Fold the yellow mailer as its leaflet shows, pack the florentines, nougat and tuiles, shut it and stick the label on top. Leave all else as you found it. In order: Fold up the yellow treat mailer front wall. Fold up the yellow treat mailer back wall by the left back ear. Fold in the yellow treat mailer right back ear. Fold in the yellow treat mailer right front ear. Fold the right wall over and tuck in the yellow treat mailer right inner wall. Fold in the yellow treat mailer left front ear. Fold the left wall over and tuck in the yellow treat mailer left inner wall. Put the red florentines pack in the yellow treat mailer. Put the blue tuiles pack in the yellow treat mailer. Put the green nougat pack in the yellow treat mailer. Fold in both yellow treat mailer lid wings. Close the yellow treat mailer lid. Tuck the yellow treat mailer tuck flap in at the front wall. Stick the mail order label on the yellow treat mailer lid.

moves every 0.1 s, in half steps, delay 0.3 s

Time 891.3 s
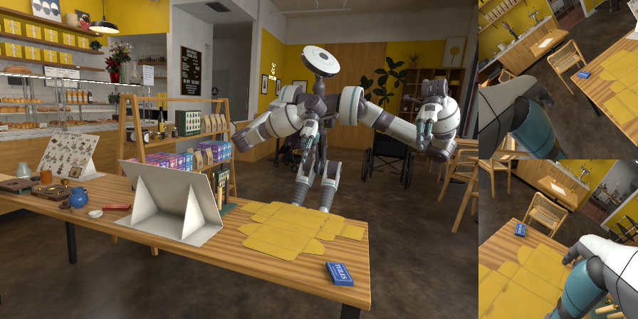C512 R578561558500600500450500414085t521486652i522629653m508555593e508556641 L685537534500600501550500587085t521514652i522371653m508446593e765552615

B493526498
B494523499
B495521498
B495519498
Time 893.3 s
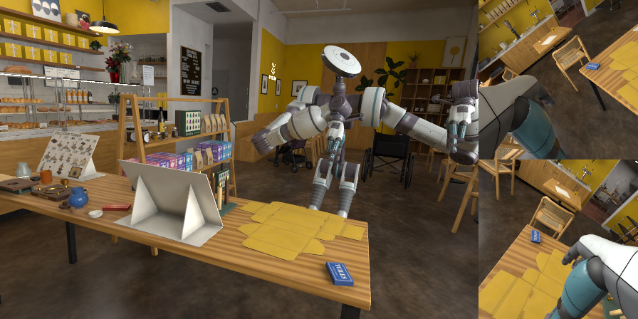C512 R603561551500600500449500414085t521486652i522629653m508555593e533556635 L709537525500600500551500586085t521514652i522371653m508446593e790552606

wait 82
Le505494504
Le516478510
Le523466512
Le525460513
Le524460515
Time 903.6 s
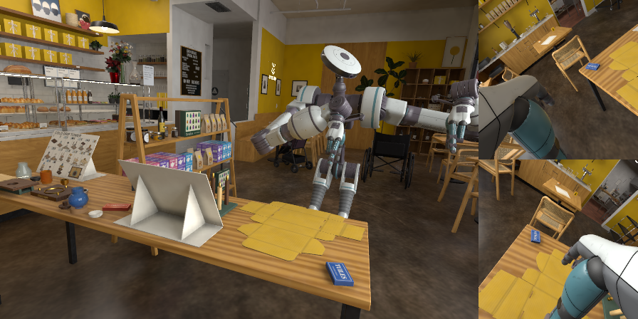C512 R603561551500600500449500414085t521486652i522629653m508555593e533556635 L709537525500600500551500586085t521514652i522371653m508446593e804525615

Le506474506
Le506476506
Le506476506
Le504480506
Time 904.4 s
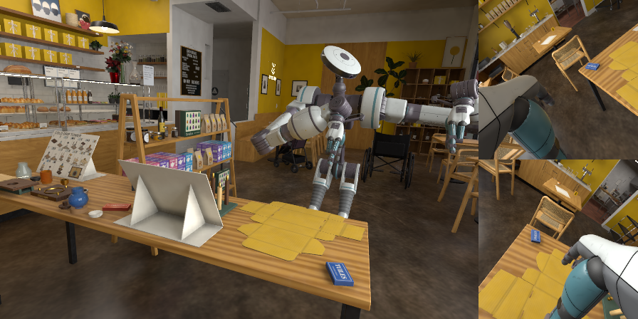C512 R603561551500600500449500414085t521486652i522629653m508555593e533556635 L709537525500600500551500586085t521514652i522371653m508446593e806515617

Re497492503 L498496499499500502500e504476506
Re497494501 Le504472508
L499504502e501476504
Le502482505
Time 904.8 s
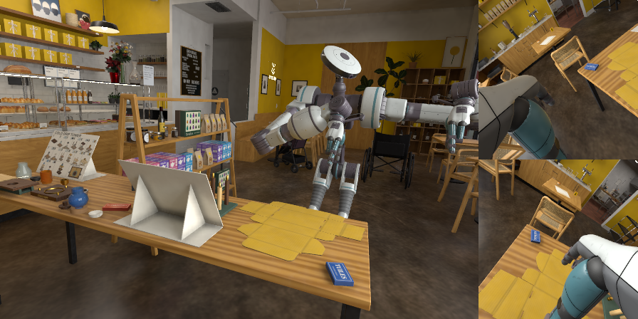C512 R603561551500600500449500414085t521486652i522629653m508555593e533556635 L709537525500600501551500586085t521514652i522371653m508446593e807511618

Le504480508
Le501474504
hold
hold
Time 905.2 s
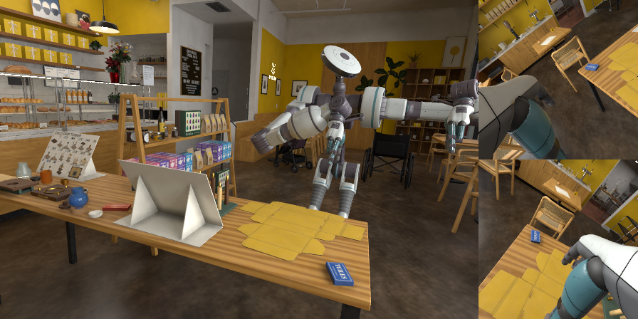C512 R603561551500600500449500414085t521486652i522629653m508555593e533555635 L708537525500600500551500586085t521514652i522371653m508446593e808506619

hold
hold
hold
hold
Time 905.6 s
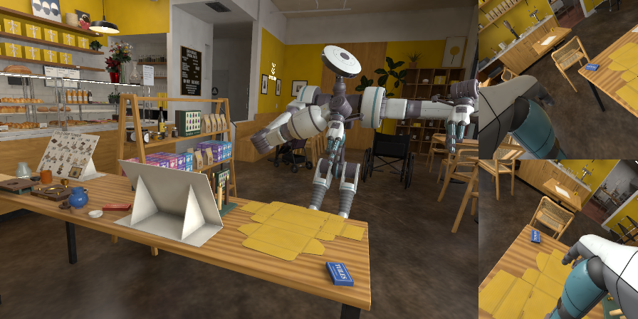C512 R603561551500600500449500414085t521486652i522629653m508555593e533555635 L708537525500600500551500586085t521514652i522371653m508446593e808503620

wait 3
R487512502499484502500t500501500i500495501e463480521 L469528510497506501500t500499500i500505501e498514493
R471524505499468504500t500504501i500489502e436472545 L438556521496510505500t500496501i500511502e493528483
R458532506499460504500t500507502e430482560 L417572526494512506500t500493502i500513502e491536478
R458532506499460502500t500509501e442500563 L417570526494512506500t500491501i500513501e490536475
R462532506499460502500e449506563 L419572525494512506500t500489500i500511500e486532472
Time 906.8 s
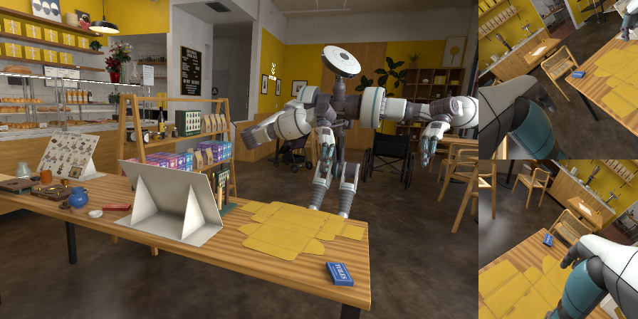C512 R593569552496600499481498402070t522497653i522619655m508555593e519552648 L688555531495600496560507580063t522501653i522390655m508446593e805510614

R460532505497460501500 L421572527493512508500t500491494i501504492
R462532506499460502500m500500501 L422568530493514508500t502489486i501502495
R462530506499460504500i500501500 L424564535495514509500t502491496i501505498m500500499
R462532506499460504500 L423562539495512507500t500502502i500500499m500500499
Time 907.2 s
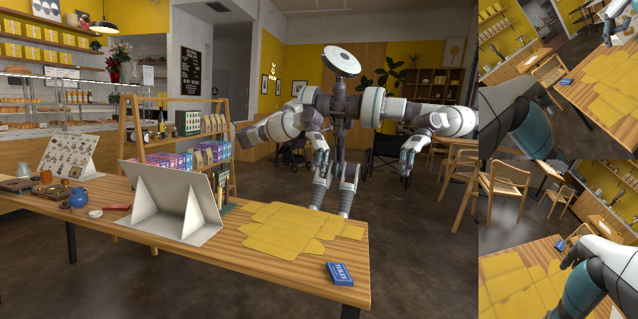C512 R586575553494600497509497400066t522499654i521616655m509555593e512554660 L672570536490599492566513574045t522489653i522402645m508446593e801510605

R462534506499460502500 L424558543495512509500t500500497m501500500
R460532505499460502500 L422554547493514508500t499496496i500502500m500500499e441478425
R460532505499460502500 L425552552493514508500t500489495i501508499m500500496e432472421
R460532505499460502500 L424548554493514508500t500500496i500499500m499500500e418468414
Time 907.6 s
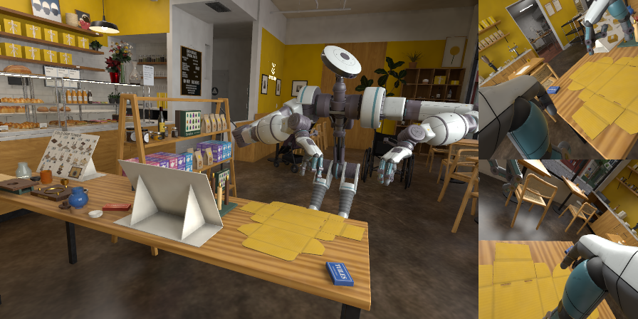C512 R578581554492600494537498407067t522498653i521618655m508555593e506554669 L656582543484598489571519568036t523482648i523406641m508446592e794507593

R458536506499460502500 L427548557494514506500t500501499i500500499m500500501e413474415
R458542506499460504500 L425548557494514506500t500498499i500502499m500500498e400486415
R460544505499460504500 L425546559494514506500t500502499i500497500m500500501e390488415
R465544505499460504500 L425546559495514509500t500503498m500500502e375486416
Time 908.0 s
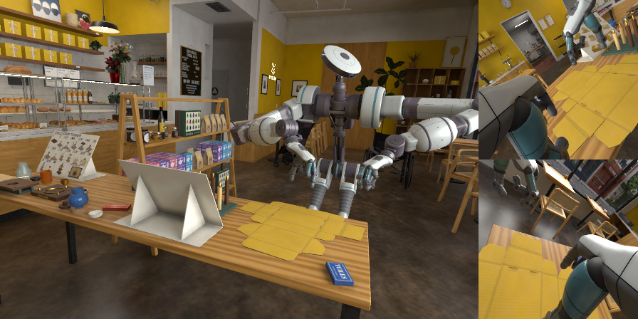C512 R570588555493599492562498421067t522498653i521618655m508555593e503552676 L640593553477596486576526559029t523476641i524408641m508446591e780501577

R471548505501462503500 L427548557495514509500e362488420
R478550503501474503500 L425546557493514508500t500502499e346492425
R487552502499486502500 L425546559494514506500e341498434
R493568502499494502500 L425546559494512506500e355524449
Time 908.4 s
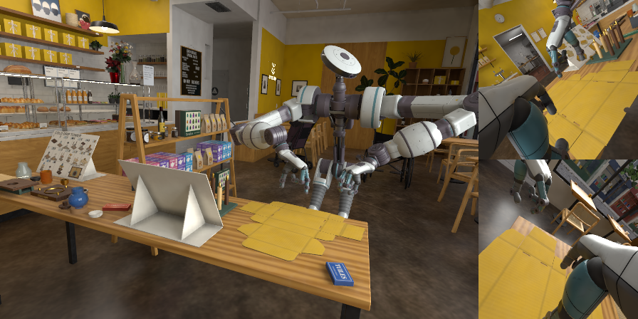C512 R562597556493599488581499442067t522498653i521618655m508555593e502552679 L625602565471594485580533550033t523479639i524405641m508446592e758498559

R497574501 L430542554494512506500e388546468
R500554500 L456528536496508505500e436540484
R503520499500500500500 L483510513
hold
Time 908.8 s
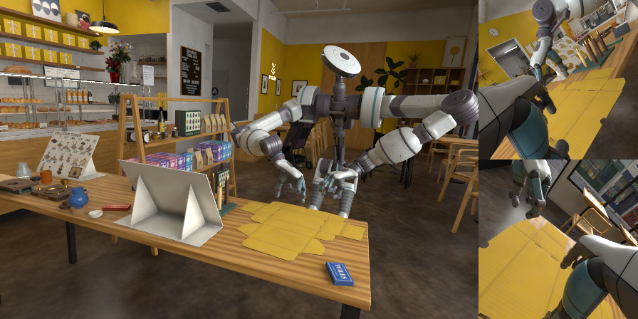C512 R560609557493599488587500450067t522498653i521618655m508555593e503556679 L609611576465592483583539541034t523480639i524404641m508446593e727499546

hold
R499500502
hold
hold
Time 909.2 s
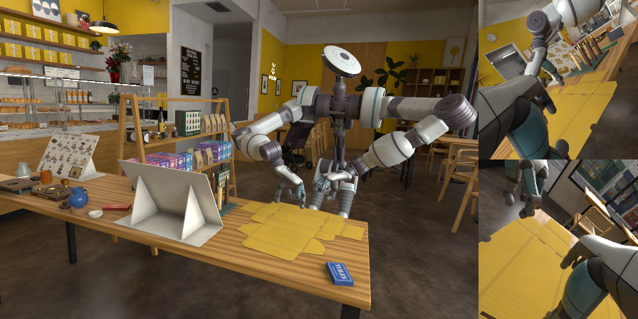C512 R560614557493599488587500450067t522498653i521618655m508555593e505558679 L605614579463591483583540538034t523480639i524404641m508446593e718504544

R500500500 L501500498
R500500500
L501500498
hold
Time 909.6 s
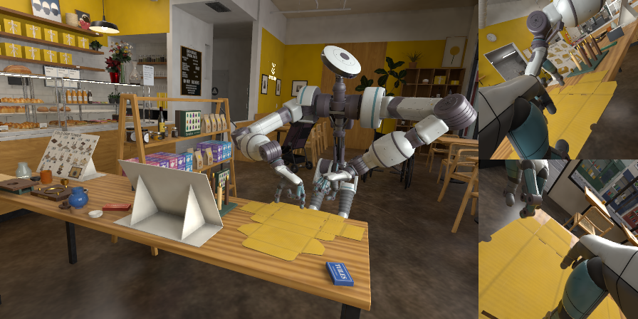C512 R560614557493599488587500450067t522498653i521618655m508555593e504558679 L605614579463591483583540538034t523480639i524404641m508446593e719504544

hold
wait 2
L503498497
L510498491
L519496483498500499500
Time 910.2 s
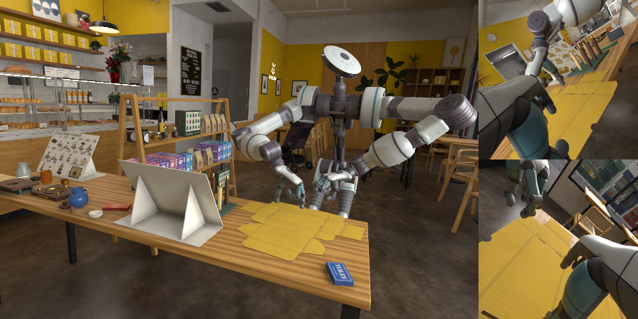C512 R560614557493599488587500450067t522498653i521618655m508555593e505558679 L605614579463591483583540538034t523480639i524404641m508446593e719504544

L525494477
L531490473499500497500
L538490469499500497500
L543488466497500497500
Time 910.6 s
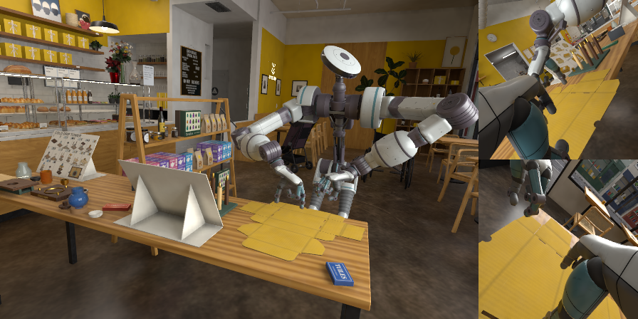C512 R560614557493599488587500450067t522498653i521618655m508555593e505559679 L607613577464591482583541538034t523480639i524404641m508446593e722503545

L549486464
L553484463499498497500
L557484465
L560484468
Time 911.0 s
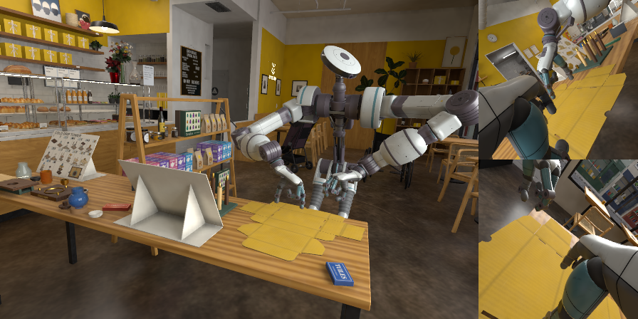C512 R560614557493599488587500450067t522498653i521618655m508555593e505559679 L615611570465592481584540537034t523480639i524404641m508446593e733499548

L560482472
L559482476
L555482481
L553484487502502501500
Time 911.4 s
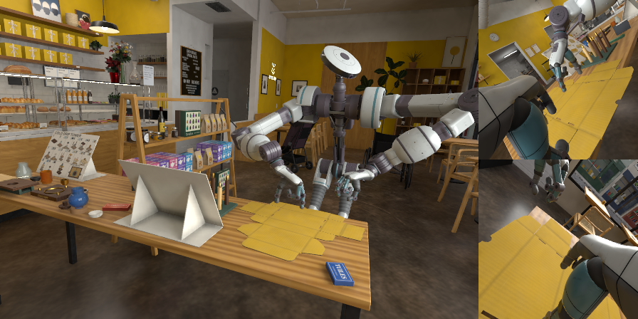C512 R560614557493599488587500450067t522498653i521618655m508555593e505559679 L627607563466592480584539538034t523480639i524404641m508446593e749496555

L549486492501502503500
L546488497502502505500
L539488503
L534488505502502505500
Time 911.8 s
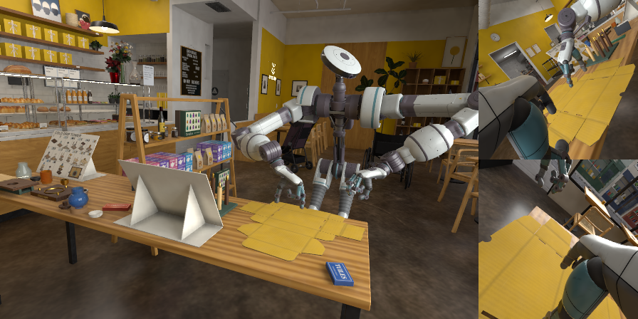C512 R560614557493599488587500450067t522498653i521618655m508555593e505559679 L638604560465592481584539538034t523480639i524404641m508446593e767495566

L527488507502502505500
L524492510504502508500
L518492510504502508500
L515496512502502505500
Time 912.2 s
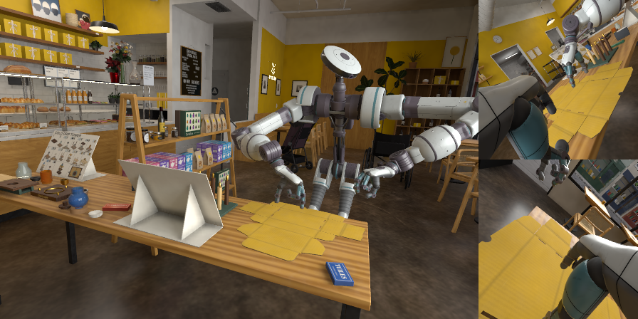C512 R560614557493599488587500450067t522498653i521618655m508555593e505558679 L646602561462591483583542537034t523480639i524404641m508446593e782499578

L509494510501502504500
L506496508501502504500
L504498506501502504500
L505498504501502503500
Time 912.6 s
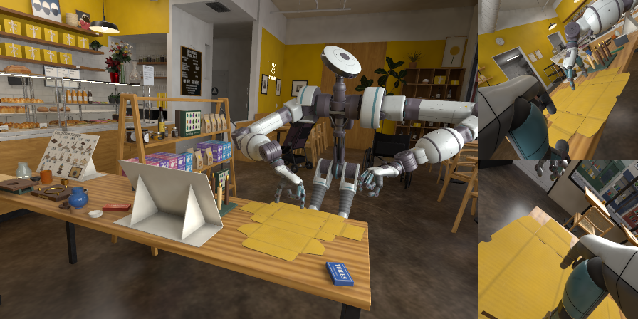C512 R560614557493599488587500450067t522498653i521618655m508555593e505559679 L649600563458589485582545537034t523480639i524404641m508446593e791506589

hold
hold
hold
hold
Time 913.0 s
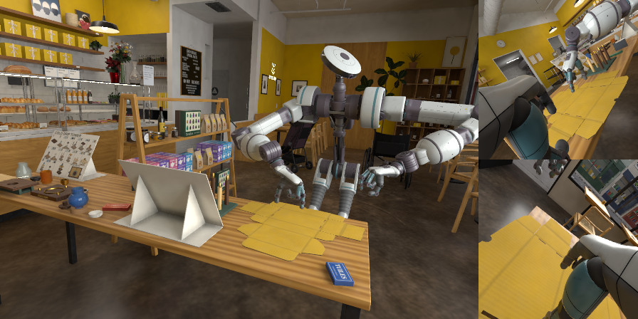C512 R560614557493599488587500450067t522498653i521618655m508555593e504559679 L650600565456588486581546536034t523480639i524404641m508446593e794510594

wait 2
L501500498500498500500
L504502495
L505502493500496500500
L505502493497496501500
L505500493497494501500
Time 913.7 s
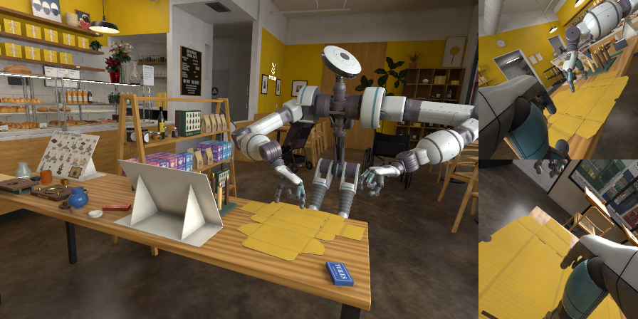C512 R560614557493599488587500450067t522498653i521618655m508555593e504558679 L650599564456588486581546537034t523480639i524404641m508446593e795510595

L507502492
L508502490500494500500e506510515
L506504489498492499500e506514513
L506502489497492501500e506516513
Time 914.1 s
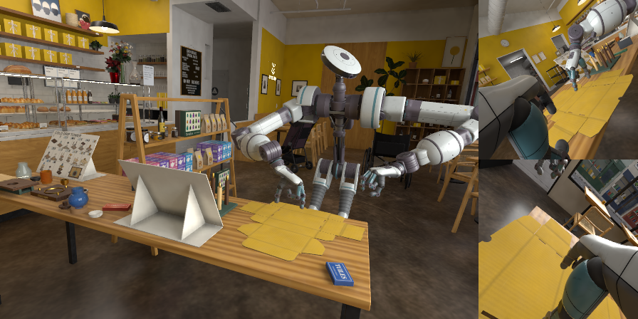C512 R560614557493599488587500450067t522498653i521618655m508555593e505558679 L651600563456588483579547539034t523480639i524404641m508446593e795511596

L506504489497492501500e506516513
L506506489497492501500e504518512
L504506489499492502500e507524515
L501506490499492502500e504528514
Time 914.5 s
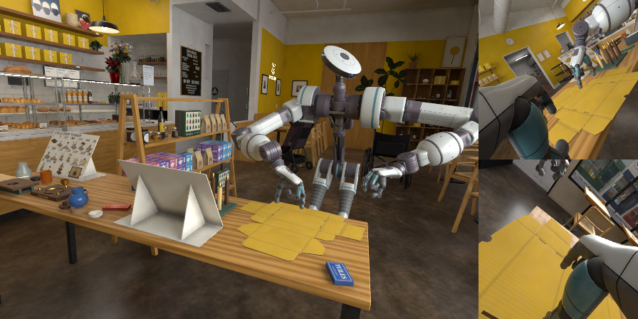C512 R560614557493599488587500450067t522498653i521618655m508555593e505559679 L652600561456588481577548542034t523480639i524404641m508446593e797514598

L501508492500492500500e504530514
L499508491500492500500e500530511
L496510492499492502500e500532511
L494510494499492502500e499536510
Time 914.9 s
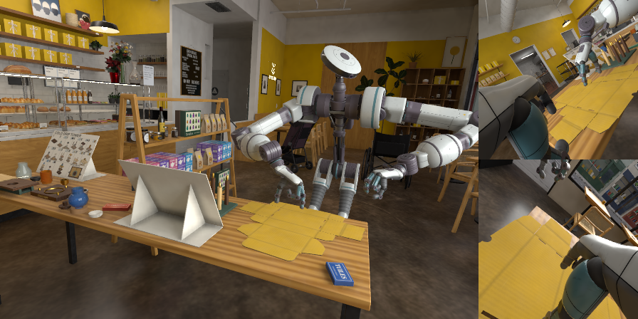C512 R560614557493599488587500450067t522498653i521618655m508555593e505558679 L653602558456587478574549546034t523480639i524404641m508446593e798518601

L491510497499492502500e497538509
L488512498500492500500
L484510499500494500500
L480514502502496501500
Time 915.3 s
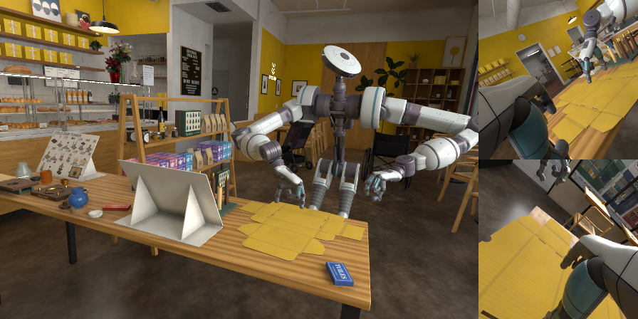C512 R560614557493599488587500450067t522498653i521618655m508555593e505558679 L652604557457587475571549550034t523480639i524404641m508446593e798525603

L478512503502496501500e487542500
L473512505502496501500e485542495
L470512507e482540492
L467512510502498501500e480540491
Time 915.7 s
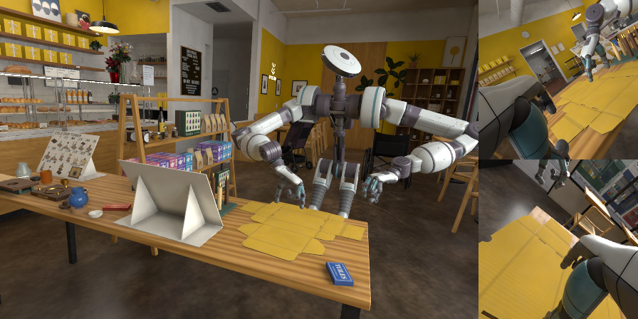C512 R560614557493599488587500450067t522498653i521618655m508555593e505558679 L648606557458587474569549553034t523480639i524404641m508446593e797533604

L464510511502500501500e479538488
L462510512e476538485
L459510513503502499500e474536483
L459508515503504499500e471534481
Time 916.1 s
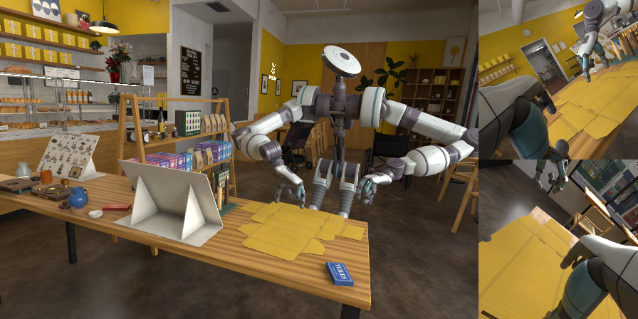C512 R560614557493599488587500450067t522498653i521618655m508555593e505558679 L642609559458587474568549555034t523480639i524404641m508446593e793541603

L456506517503504499500e471532479
L458508517503504499500e470530477
L455504518501506498500e468528476
L457506519501508496500e468524476
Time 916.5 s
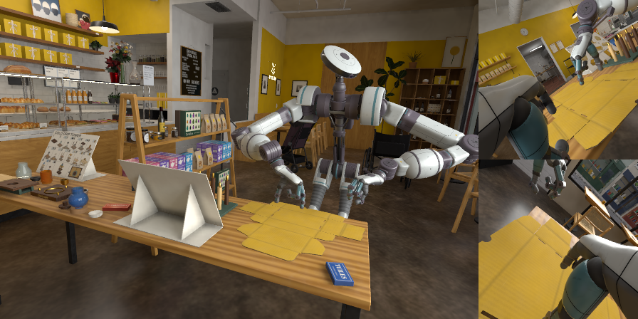C512 R560614557493599488587500450067t522498653i521618655m508555593e505558679 L633611562458588476569548554034t523480639i524404641m508446593e788549599

L457504521501508496500e466522476
L461504520501508496500e467518474
R500502500 L461502520499508497500e467516474
L463500521499508497500e469512474
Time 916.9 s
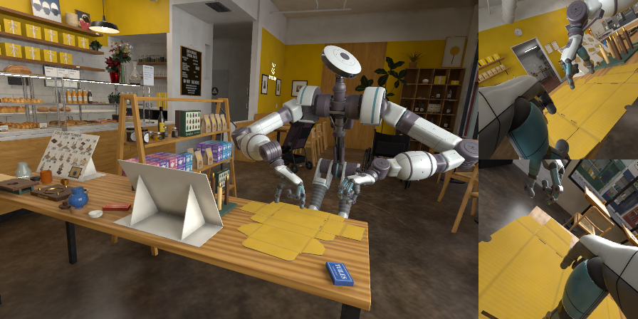C512 R560614557493599488587500450067t522498653i521618655m508555593e505558679 L624612566459589479572546551034t523480639i524404641m508446593e781555595

L466500520499508497500e469510474
L470502519501508496500e470510477
L471502517499508496500e472508478
L473500516499506496500e472504478
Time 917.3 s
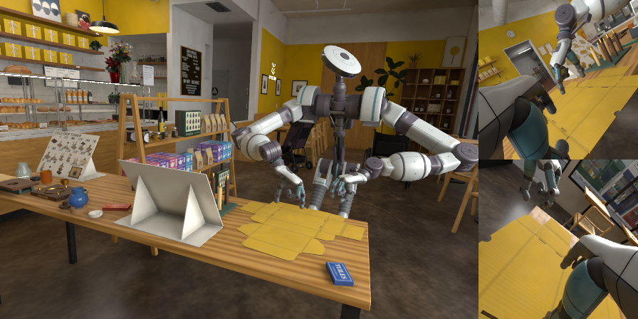C512 R560614557493599488587500450067t522498653i521618655m508555593e505558679 L617612570460589481576545547034t523480639i524404641m508446593e775558590

L476500515499506497500e476504479
L480500514499506497500e479502482
L483500513499506497500e481502483
L485498512499504497500e484500486
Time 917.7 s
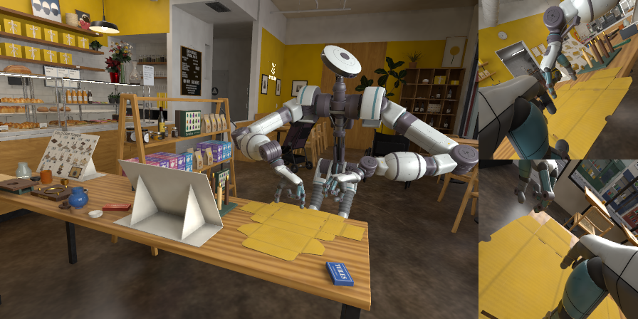C512 R560614557493599488587500450067t522498653i521618655m508555593e505558679 L611613574462591482580542543034t523480639i524404641m508446593e769560585

L489502509501504498500
L489500507501504498500
L492500504
hold
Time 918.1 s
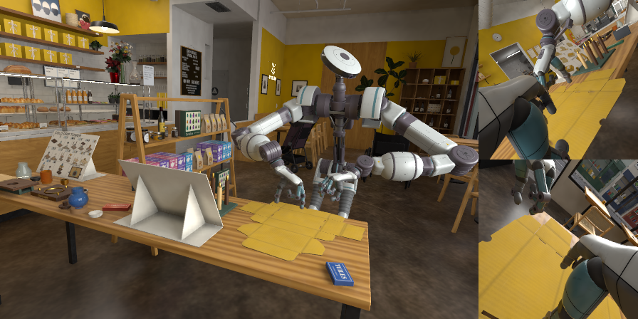C512 R560614557493599488587500450067t522498653i521618655m508555593e505559679 L608613576462591482582542540034t523480639i524404641m508446593e765561582

L499500502
hold
hold
hold
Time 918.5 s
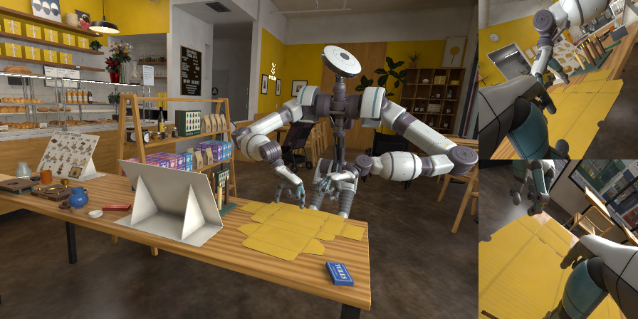C512 R560614557493599488587500450067t522498653i521618655m508555593e505558679 L606613577463591483583541539034t523480639i524404641m508446593e763561581

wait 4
R501524503 L499522504498502499500
R501550504 L497546508
R502568507 L497562509
R502560505 L496556505e492526512
R501540503 L497536503e494514506
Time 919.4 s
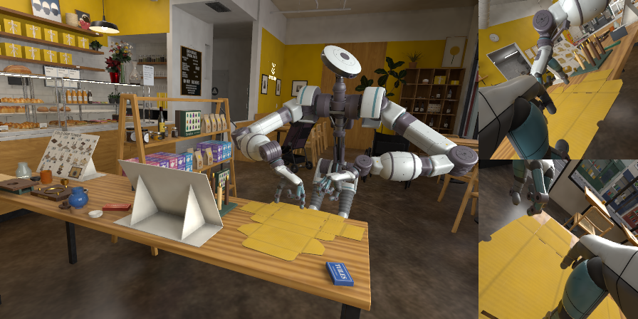C512 R560615557493599488587500450067t522498653i521618655m508555593e505559679 L606614577463591483583541538034t523480639i524404641m508446593e763561581

hold
L500500500
hold
hold
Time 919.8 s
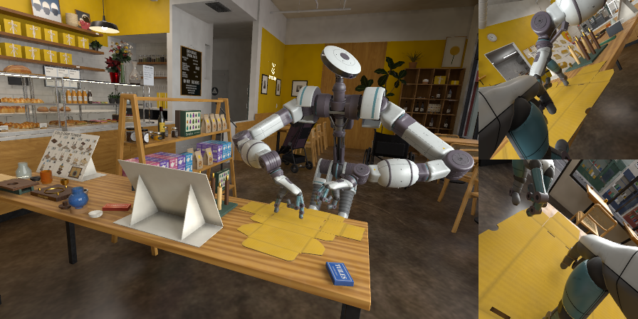C512 R560627558493599489587500450067t522498653i521618655m508555593e507564681 L606625579463591483583541538034t523480639i524404641m508446593e762567584

R500500500
hold
R502498501
hold
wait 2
